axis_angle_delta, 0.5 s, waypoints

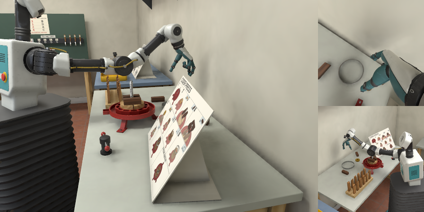R 624 -514 221, -13 22 -97, 77 -60 -23, 96, tips 15 -10 124, 24 103 125, 7 103 125, -10 40 66, -22 39 60. Base. Camera -438 -1177 454, 75 58 -33, 61 -79 0

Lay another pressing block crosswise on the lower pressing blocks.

position: -8.9 -18.6 -3.4; rotation: 0.21 -0.43 -0.88 29.9; thumb: 0.0 0.0 0.0; index: 0.0 -0.1 0.0; middle: 0.0 0.0 0.0; ring: 0.0 0.0 0.0; little: 0.0 0.0 0.0
base: 0.0 0.0 0.0
